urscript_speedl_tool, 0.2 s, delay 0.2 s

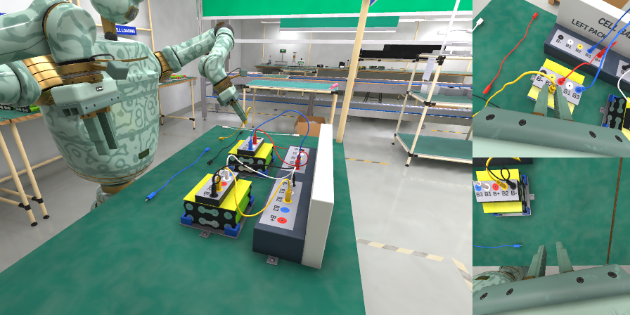R -249 181 453, 15 99 -2, -14 0 -99, 21. L 31 243 913, 56 83 -5, -10 0 -99, 13. Base. Camera 431, 1 41 91, 100 -1 0

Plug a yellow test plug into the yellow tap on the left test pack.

speedl(in_tool([0.000, 0.000, 0.000, 0.00, 0.00, 0.00]), a=5) # right
rq_move(207) # right
speedl(in_tool([0.003, 0.007, 0.091, -0.03, 0.03, 0.03]), a=5) # left
rq_move(254) # left
set_base([0.000, 0.000, 0.00])
